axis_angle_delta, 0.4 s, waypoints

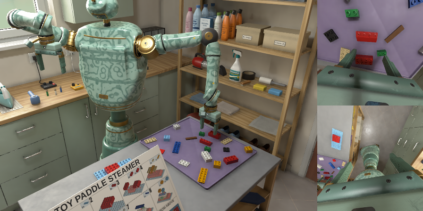R 403 -84 446, 0 0 -100, 0 -100 0, 110. L 70 594 64, 1 0 -100, -45 -89 0, 78. Base. Camera 1313 773 838, -83 -31 -45, -35 94 -1

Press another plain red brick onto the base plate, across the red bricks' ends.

right position: 0.0 0.0 0.0
left position: -3.3 2.7 -1.3; rotation: 0.01 0.00 1.00 8.2
base: 0.0 0.0 0.0
